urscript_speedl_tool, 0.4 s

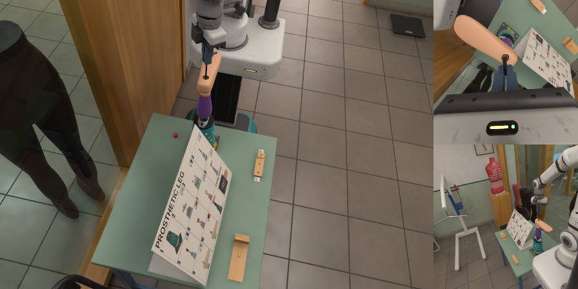R 13 643 740, -1 100 0, 49 1 -87, 4. Base. Camera 1105, 5 82 56, 100 -6 0

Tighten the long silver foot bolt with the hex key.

speedl(in_tool([0.000, 0.001, 0.004, 0.00, 0.00, -0.07]), a=5)
rq_move(255)
set_base([0.000, 0.000, 0.000])
